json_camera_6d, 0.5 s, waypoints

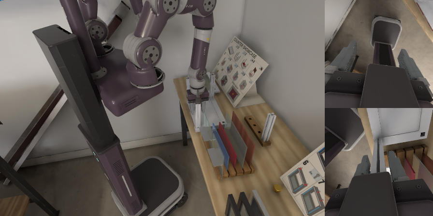R 176 14 1010, 12 76 63, 99 -15 0, 44. L -71 -274 1111, 11 76 64, 63 44 -64, 94. Base. Camera 813, -12 -76 -64
{"right": {"position": [0.176, 0.014, 1.010], "rotation": [-0.094, -0.628, 0.773, 0.989, -0.149, -0.001], "gripper": 0.044}, "left": {"position": [-0.071, -0.274, 1.111], "rotation": [0.765, -0.476, 0.433, 0.634, 0.437, -0.638], "gripper": 0.094}, "base": [0.000, 0.000, 0.000]}

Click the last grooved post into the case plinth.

{"right": {"position": [0.174, 0.002, 0.999], "rotation": [-0.093, -0.629, 0.772, 0.989, -0.151, -0.003], "gripper": 0.044}, "left": {"position": [-0.071, -0.274, 1.111], "rotation": [0.765, -0.477, 0.433, 0.634, 0.438, -0.638], "gripper": 0.094}, "base": [0.000, 0.000, 0.000]}
